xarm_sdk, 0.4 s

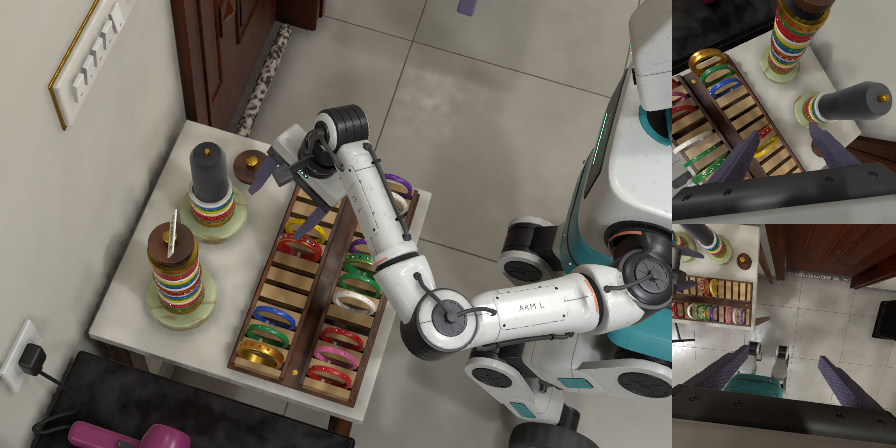R 408 -109 397, 0 0 -100, 0 -100 0, 128. L 593 244 132, 31 11 -94, 89 -38 25, 91. Base. Camera 337 941 1531, 10 -45 -89, -94 -33 6
right.set_servo_cartesian([408.0, -108.7, 397.3, -179.9, -0.1, 0.0])
right.set_gripper_position(850)
left.set_servo_cartesian([592.5, 243.6, 131.6, 165.1, -12.4, 70.1])
left.set_gripper_position(604)
base.move(0.0, 0.0, 0.0)

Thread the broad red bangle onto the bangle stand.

right.set_servo_cartesian([408.1, -108.7, 397.3, -180.0, 0.0, 0.0])
left.set_servo_cartesian([559.0, 261.3, 108.9, 173.8, 10.3, 84.0])
base.move(-0.2, 0.0, 0.0)
